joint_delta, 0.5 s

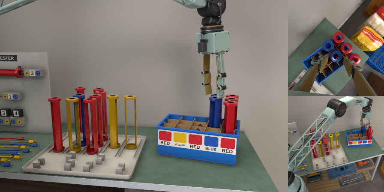R joints 3 61 50 0 63 -3, 1106 -58 1084, 10 0 -99, 0 -100 0, 69. Torso joints 239. Base. Camera 374 -948 1311, 41 89 -22, 91 -42 -1

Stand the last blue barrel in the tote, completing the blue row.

R476416665501421492500 B500500500
